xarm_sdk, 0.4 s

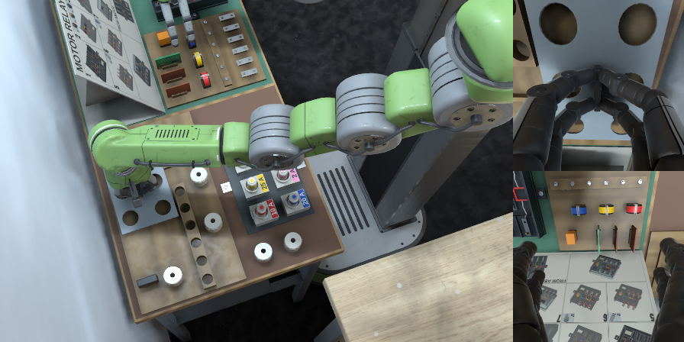R 415 -331 208, 0 0 -100, 0 100 0, 126, tips 18 -74 147, 18 74 147, -18 74 147, -18 -74 147. L 611 -28 47, -1 -7 -100, 100 -1 -1, 1, tips 19 7 146, 18 -10 147, -18 -10 146, -18 7 146. Base. Camera 513 488 1261, -13 -35 -93, -94 33 1
right.set_servo_cartesian([415.4, -330.8, 207.9, -179.8, 0.2, 180.0])
right.set_gripper_position(850)
right.move_thumb(18.4, -73.8, 146.7)
right.move_index(18.4, 73.7, 146.7)
right.move_middle(-18.4, 73.7, 146.7)
right.move_ring(-18.4, -73.7, 146.7)
left.set_servo_cartesian([611.1, -27.8, 47.1, -179.6, 3.9, 89.5])
left.set_gripper_position(6)
left.move_thumb(18.6, 6.8, 146.3)
left.move_index(18.4, -10.2, 146.6)
left.move_middle(-18.4, -9.5, 146.1)
left.move_ring(-18.4, 7.5, 145.8)
base.move(0.0, 0.0, 0.0)

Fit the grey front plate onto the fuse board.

right.set_servo_cartesian([415.2, -331.0, 208.0, -179.8, 0.2, 180.0])
left.set_servo_cartesian([576.0, -18.1, 102.1, -179.9, 0.0, 89.5])
left.set_gripper_position(1)
left.move_thumb(18.6, -25.0, 124.8)
left.move_index(18.4, 34.4, 112.9)
left.move_middle(-18.4, 32.8, 113.8)
left.move_ring(-18.4, -33.3, 113.7)
